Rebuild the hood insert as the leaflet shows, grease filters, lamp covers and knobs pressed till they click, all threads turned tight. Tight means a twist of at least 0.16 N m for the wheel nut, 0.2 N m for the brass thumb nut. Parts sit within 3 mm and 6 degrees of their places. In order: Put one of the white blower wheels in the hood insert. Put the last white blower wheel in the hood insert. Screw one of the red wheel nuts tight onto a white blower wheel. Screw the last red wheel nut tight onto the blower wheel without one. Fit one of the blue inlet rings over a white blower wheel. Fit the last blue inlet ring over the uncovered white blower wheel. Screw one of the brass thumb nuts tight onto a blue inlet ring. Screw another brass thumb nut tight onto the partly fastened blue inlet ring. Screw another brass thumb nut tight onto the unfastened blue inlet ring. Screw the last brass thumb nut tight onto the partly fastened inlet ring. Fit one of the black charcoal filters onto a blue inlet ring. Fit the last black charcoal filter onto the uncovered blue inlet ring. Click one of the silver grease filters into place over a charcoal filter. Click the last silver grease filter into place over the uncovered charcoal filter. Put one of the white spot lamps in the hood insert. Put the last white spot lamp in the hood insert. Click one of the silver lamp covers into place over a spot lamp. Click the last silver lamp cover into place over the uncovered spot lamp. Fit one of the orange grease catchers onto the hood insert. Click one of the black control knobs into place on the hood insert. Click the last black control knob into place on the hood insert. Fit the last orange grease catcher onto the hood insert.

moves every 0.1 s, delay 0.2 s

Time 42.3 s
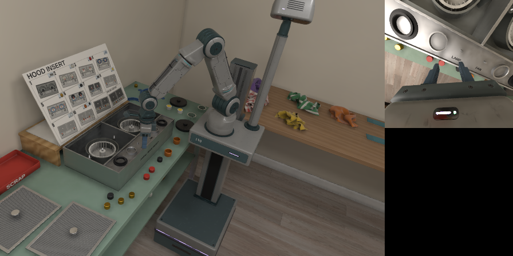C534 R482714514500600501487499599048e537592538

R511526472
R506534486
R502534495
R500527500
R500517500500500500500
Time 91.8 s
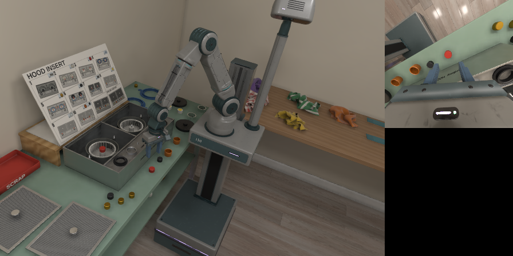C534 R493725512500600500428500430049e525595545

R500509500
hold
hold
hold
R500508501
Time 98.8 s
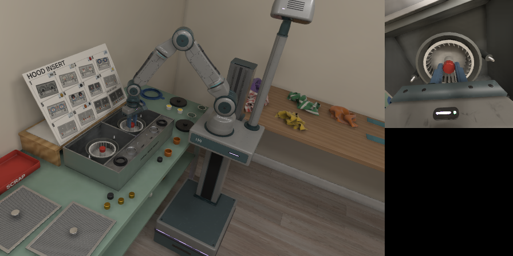C534 R456733581500600500443500418028e508603585

R501500500500556499500
R501500500500556499500
R501501499500556500500
R501501499499556500500
R501501499499556499500
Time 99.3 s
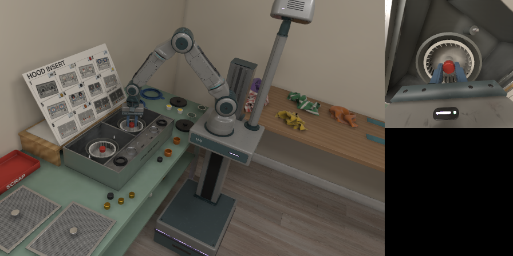C534 R456733581500600500400500501028e508603575

R500501499500556499500
R500501499500556499500
R500501499499556499500
R500501499499556499500e498506476
R500501499499556499500
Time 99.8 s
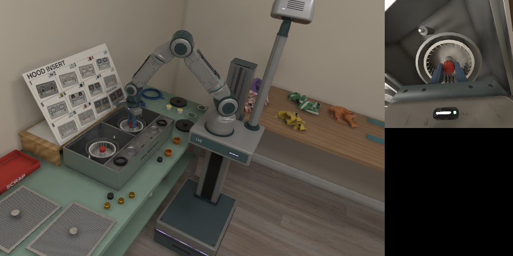C534 R456733581500600500452500587028e507604564

R500501499499556499500
R500501499499556499500
R500501499499556499500
R500501499499556500500
R500501499499556500500
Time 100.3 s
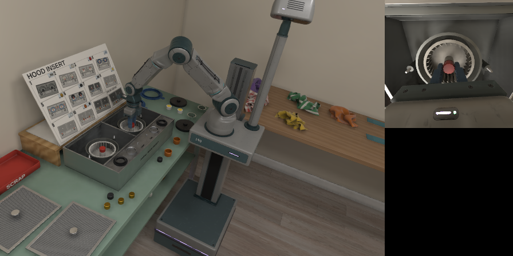C534 R456733581500600500552500585028e506608551

R500501499499556499500
R500501499500556500500
R500501499500556500500
R500501499500556499500e498515478
R500501499500556499500
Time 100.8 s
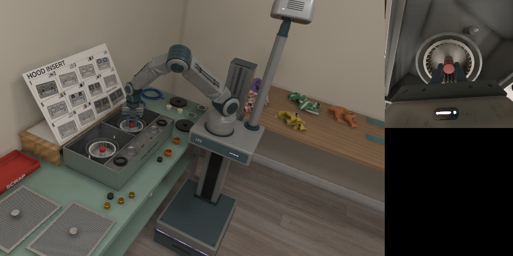C534 R456733581500600500600500497028e506614540

R500502499500556500500
R501502499500552499500
R501502499499533499500
R501502499499512500510
R501502499500502500506
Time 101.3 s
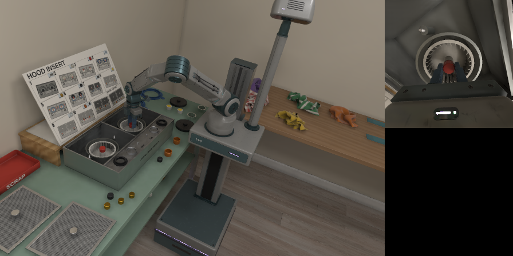C534 R456733581500600500559500419028e505620531

R500501500
hold
R500499501499495499500e499501500
R500500500499477500500
R500500500500457500500
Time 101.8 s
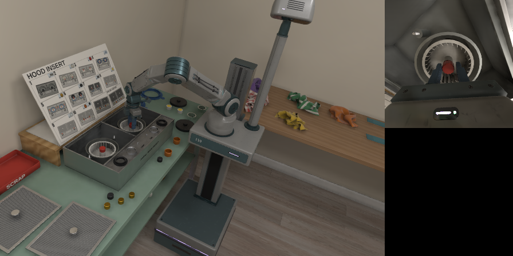C534 R456733580500600500558500419034e505620531

R501499501500447501500
R500499500500445501500
R500500500500446500500
R500500500500446500500
R500500500500445500500
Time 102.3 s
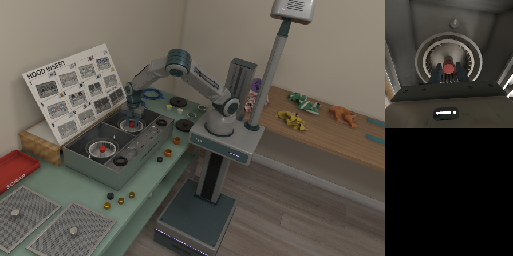C534 R456733581500600500600500499034e506614540

R501499500500445501500
R500499500500446501500
R500500500500446500500
R500500500500446500500
R500500500500446500500
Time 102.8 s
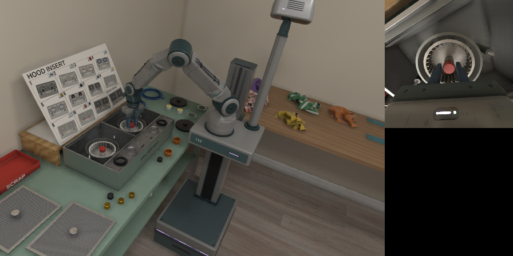C534 R456733581500600500562500579034e506609549

R501500500500446500500
R500499500500445501500e501494518
R500499500500445501500
R500500501500446500500
R500500501500446500500
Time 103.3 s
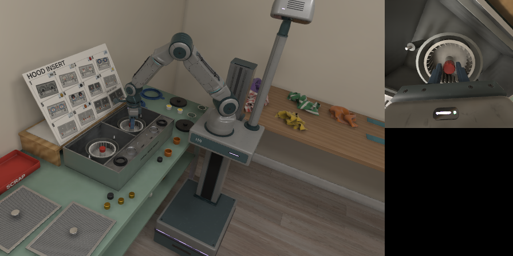C534 R456733580500600500455500589034e507605562

R500500500500446500500
R501500500500446501500
R500500500500446501500
R500500501500446500500
R500499500500446500500
